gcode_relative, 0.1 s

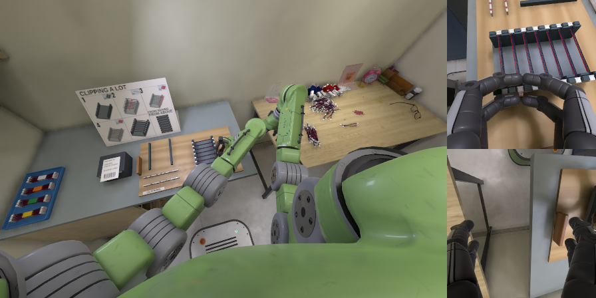R 483 -329 106, 0 25 -97, 0 97 25, 126, tips 18 -79 144, 18 78 144, -18 79 144, -18 -79 144. L 467 -83 58, 11 64 -76, 98 -18 0, 0, tips 18 8 130, 18 -6 130, -18 -9 131, -18 8 131. Base. Camera 100 -20 718, 51 -13 -85, -25 -97 0

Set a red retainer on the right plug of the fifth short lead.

T2 G91 G1 X0.0 Y0.0 Z0.0 A0.0 B0.0 C0.0 S0.4
